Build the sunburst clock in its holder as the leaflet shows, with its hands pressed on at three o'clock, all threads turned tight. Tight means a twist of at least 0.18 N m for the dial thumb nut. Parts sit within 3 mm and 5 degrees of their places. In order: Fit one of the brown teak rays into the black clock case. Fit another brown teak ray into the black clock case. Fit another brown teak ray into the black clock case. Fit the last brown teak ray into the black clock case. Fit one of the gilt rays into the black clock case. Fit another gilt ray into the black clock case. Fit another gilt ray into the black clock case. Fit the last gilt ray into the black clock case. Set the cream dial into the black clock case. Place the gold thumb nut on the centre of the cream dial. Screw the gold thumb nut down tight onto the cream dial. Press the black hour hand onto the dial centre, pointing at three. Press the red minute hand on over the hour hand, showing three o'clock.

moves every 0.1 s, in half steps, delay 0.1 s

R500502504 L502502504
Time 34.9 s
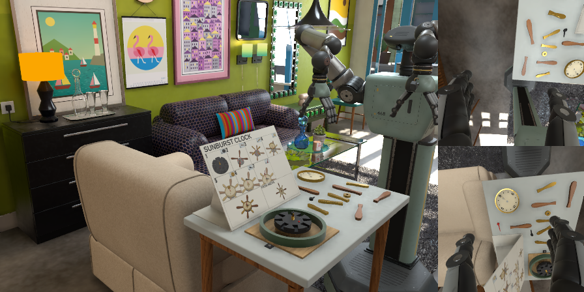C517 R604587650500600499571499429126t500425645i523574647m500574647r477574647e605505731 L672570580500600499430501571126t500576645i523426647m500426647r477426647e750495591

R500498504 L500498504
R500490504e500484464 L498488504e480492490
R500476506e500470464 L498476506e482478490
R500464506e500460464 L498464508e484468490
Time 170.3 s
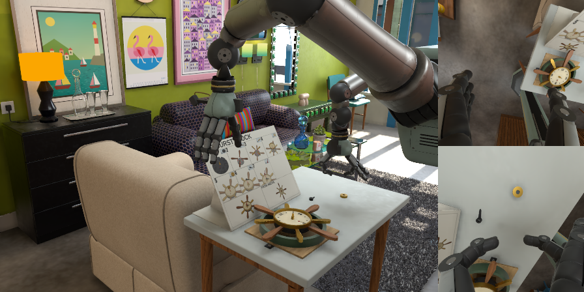C517 R614632593505600498592495462039t500471629i523602630m500527631r477595635e670525621 L503570486500600500557500582126t500576645i523426647m500426647r477426647e531484418

R545562549500572500500r500504496
R530564536502564500500r500504497
R520556522502546500500
R510544508500526500500r500504496
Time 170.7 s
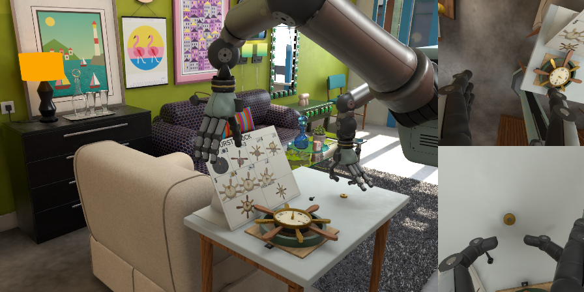C517 R623643604503600496564495424040t500470629i523602630m500528631r477599632e681532621 L503570486500600500557500582126t500576645i523426647m500426647r477426647e531485418

R504530500500510502500r500502498
R500514498
R500504498
hold
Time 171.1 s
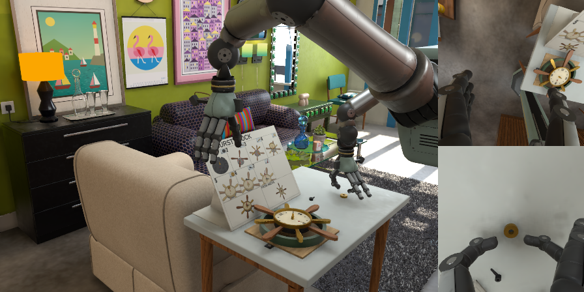C517 R625652606502600495550495413040t500470629i523602630m500528631r477603629e682536621 L503570486500600500557500582126t500576645i523426647m500426647r477426647e531485418

R502500500500500500500
hold
hold
R504510498
R506522496
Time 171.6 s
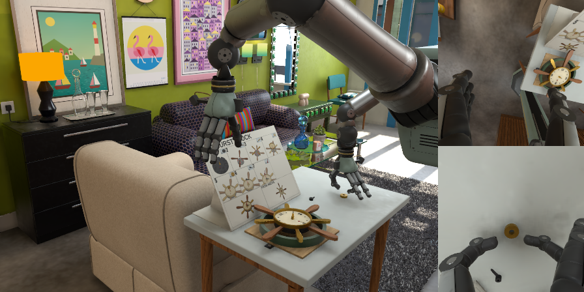C517 R625653606502600495550495413040t500470629i523602630m500528631r477603629e682537621 L503570486500600500557500582126t500576645i523426647m500426647r477426647e531485418

R508528496
R506524498
R504514500
R502506498
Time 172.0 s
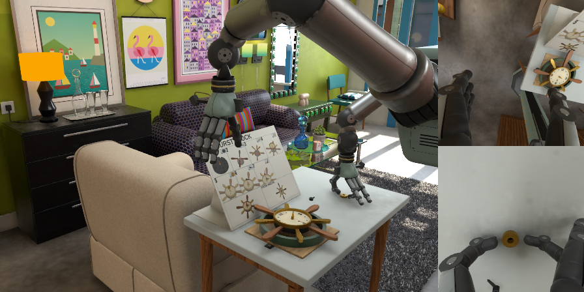C517 R626658606502600495550495414040t500470629i523602630m500528631r477603629e681539621 L503570486500600500557500582126t500576645i523426647m500426647r477426647e531485418

hold
R502502498
hold
Rt500500501
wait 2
Rt500503501m500496500
R502500498t500505501m500495500
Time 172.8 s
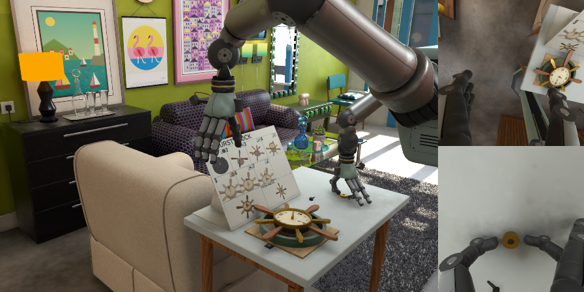C517 R626659606502600496550496413039t500471628i523602630m500528631r477603629e681540621 L503570486500600500557500582126t500576645i523426647m500426647r477426647e531485418

Rm500495500
Rt500504500m500495500
Rt500503500m500495500
Rm500495500
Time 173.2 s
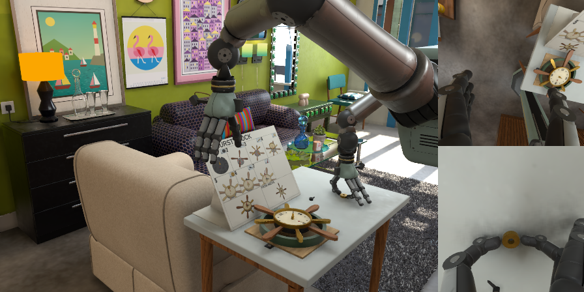C517 R626659606502600496550495414031t500475629i523602630m500523631r477603629e681540621 L503570486500600500557500582126t500576645i523426647m500426647r477426647e531485418

Rt500503500m500495500
Rt500503500m500495500
Rt500499500m500499499
Rt500500499i500498501m500497498r500497503
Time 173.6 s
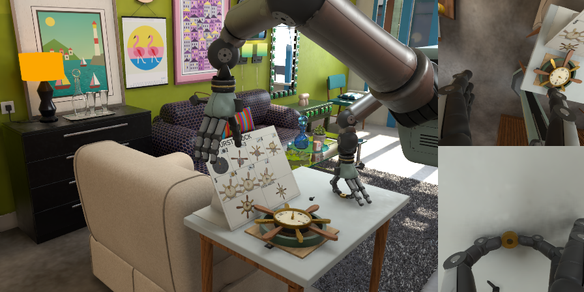C517 R626659606502600496550495414024t500477629i523602630m500518631r477603629e681540621 L503570486500600500557500582126t500576645i523426647m500426647r477426647e531485418

Ri500497503r500494505
Rt500502500i500496504m500496499
Ri500494505r500495504
Ri500496503r500495504
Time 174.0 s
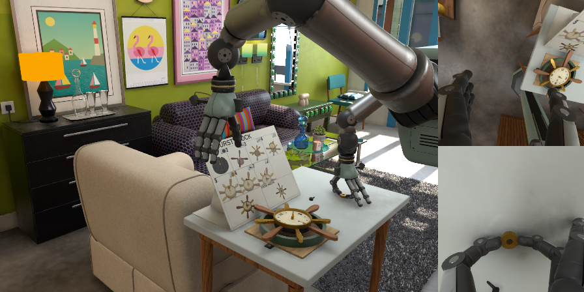C517 R626659605502600496550495414024t500476628i523600632m500517630r477597633e681540621 L503570486500600500557500582126t500576645i523426647m500426647r477426647e531485418

Rr500495504
R502494500
R502484500
R498468496500494500500
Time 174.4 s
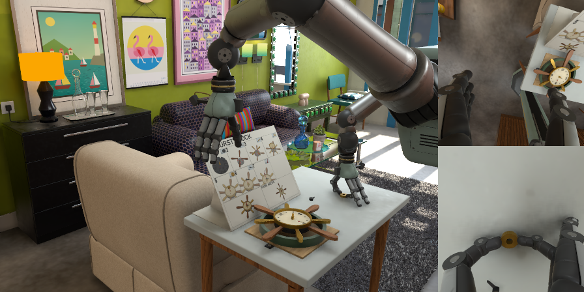C517 R626658606502600495550495414023t500476629i523593637m500517631r477593637e681540621 L503570486500600500557500582126t500576645i523426647m500426647r477426647e531485418

R492450488502484500500e492474502
R482442474502466500500e476470502
R471442458500444500500e462468503
R463450448500428498500
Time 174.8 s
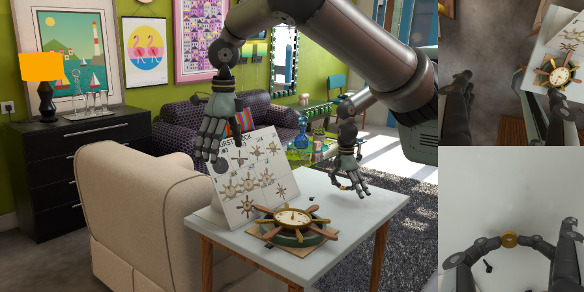C517 R623648602503600497565496425023t500476629i523592638m500517631r477592638e680535621 L503570486500600500557500582126t500576645i523426647m500426647r477426647e531484418

R455458443500420498500
R453466439500418500500
R453470439500420500500e420480489
R451474439500420500500e412476483
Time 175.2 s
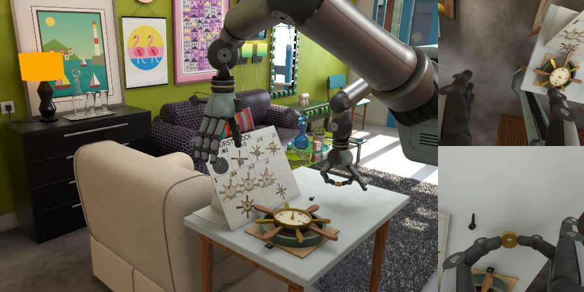C517 R614640591504600499595495468023t500476629i523592638m500517631r477592638e666529621 L502571486500600500557500582126t500576645i523426647m500426647r477426647e531484419

R447476435498420500500
R443480433498422500500
R441486435500424500500
R437486433500422500500
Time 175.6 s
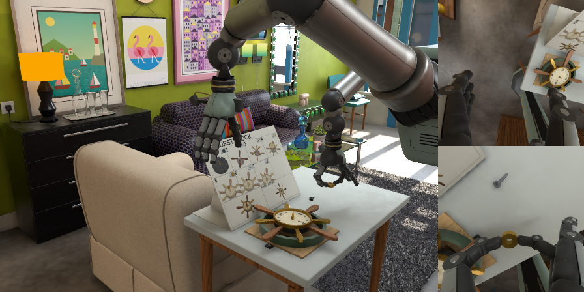C517 R601635575505600502594495535023t500476629i523592638m500517631r477592638e647525617 L503570486500600500557500582126t500576645i523426647m500426647r477426647e531484418

R437490431500424500500e409486451
R437494433498426500500e413486443
R435496431498424500500
R435498431500422502500
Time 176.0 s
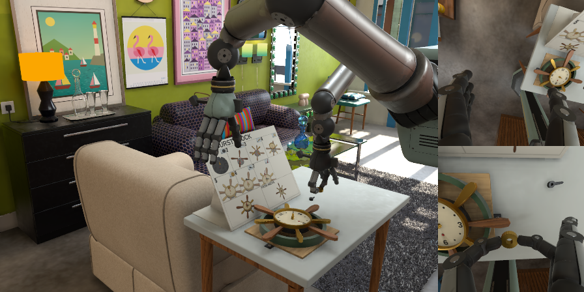C517 R586633561503600504559495581023t500476629i523592638m500517631r477592638e627522606 L502571486500600500557500582126t500576645i523426647m500426647r477426647e531485418

R437500435500424502500
R437502437498424502500
R437504437498424500500
R441506441500426500500
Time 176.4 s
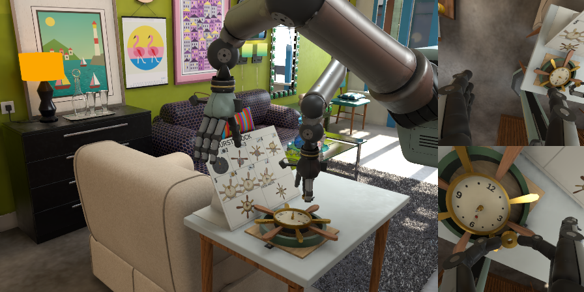C517 R571634546500600505504495600023t500476629i523592638m500517631r477592638e612521592 L502570486500600500557500582126t500576645i523426647m500426647r477426647e531485418

R449508447500432502500
R459508459498444502500
R476510472498464500500
R488510486500480500500
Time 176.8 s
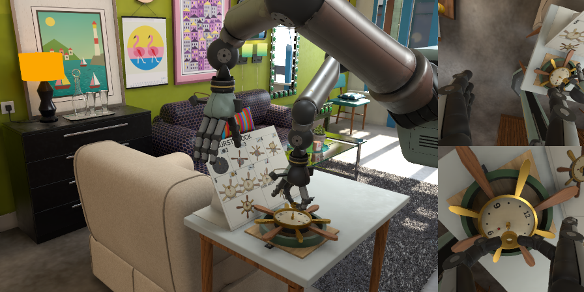C517 R561635536498600504462495592023t500476629i523592638m500517631r477592638e602521579 L502571486500600500557500582126t500576645i523426647m500426647r477426647e531485418

R498508494
R502504500500500502500
R504504500
hold
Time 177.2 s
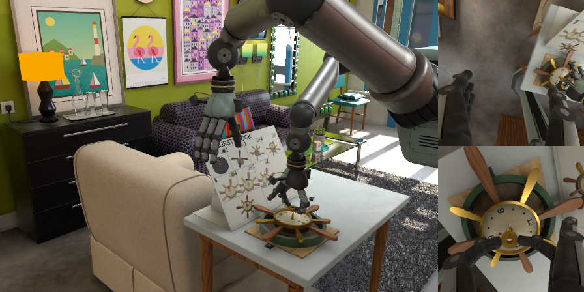C517 R559638535498600504454495589023t500476629i523592638m500517631r477592638e600522576 L502570486500600500557500582126t500576645i523426647m500426647r477426647e531485419

R502500500
R502500500
hold
hold
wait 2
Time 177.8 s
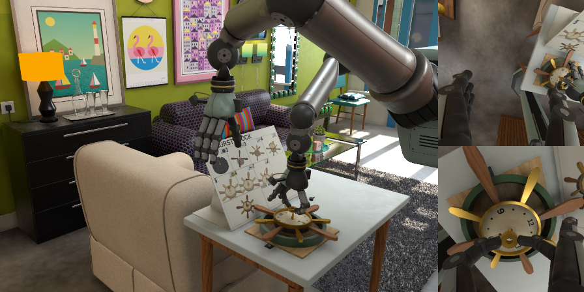C517 R559638535498600504454495589023t500476629i523592638m500517631r477592638e600522576 L502570486500600500557500582126t500576645i523426647m500426647r477426647e531485418

R504498502
hold
R504498502
hold
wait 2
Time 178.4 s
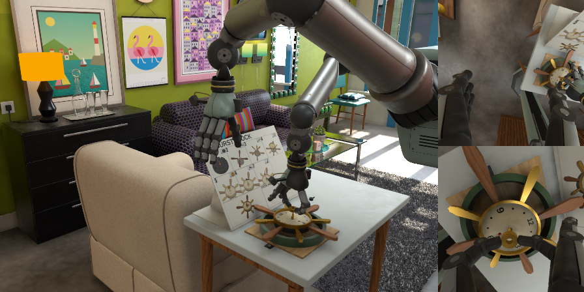C517 R559638535498600504454495589023t500476629i523592638m500517631r477592638e600522577 L502570486500600500557500582126t500576645i523426647m500426647r477426647e531485418

R504500504496500502500
R506502506494500504500
R506508506496500504500
R504516502
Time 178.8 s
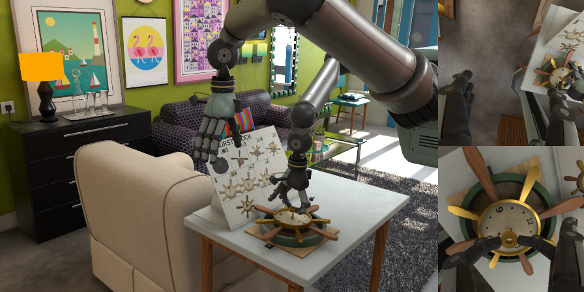C517 R559639536496600502454497589023t500476629i523592638m500517631r477592638e602523579 L502570486500600500557500582126t500576645i523426647m500426647r477426647e531485418

R502518500
R502518498
R502516500
R504512500
